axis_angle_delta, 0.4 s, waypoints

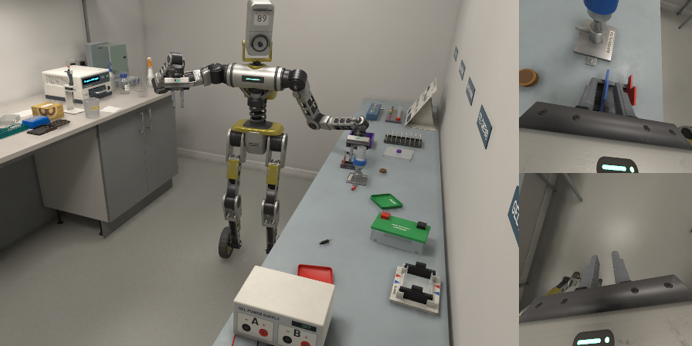R 476 -254 314, 39 20 -90, 45 -89 0, 24. L 202 560 48, 74 -6 -67, -8 -100 0, 30. Base. Camera 2216 550 833, -89 -21 -41, -24 97 3

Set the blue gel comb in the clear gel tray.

right position: 0.0 0.0 0.0
left position: -0.1 0.0 0.0; gripper: 0.0
base: 0.0 0.0 0.0
